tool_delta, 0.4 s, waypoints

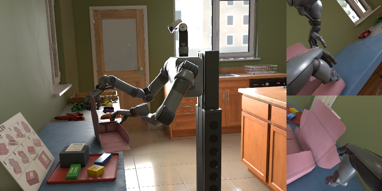R -356 378 1853, -12 99 -10, -66 -15 -73, 61, tips 16 8 123, 27 85 124, 6 86 125, -16 85 121. L -197 484 1853, -54 83 15, 80 56 -22, 34, tips 16 -29 125, 26 -79 125, 6 -80 125, -16 -83 121. Base. Camera 1351, -1 16 99, 100 4 0

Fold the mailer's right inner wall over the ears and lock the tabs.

R506490498501500500499t500500500i500501501m500500499r500500500 L499503504498500499498t500499499i500500500m500500500r501507499 B500500500
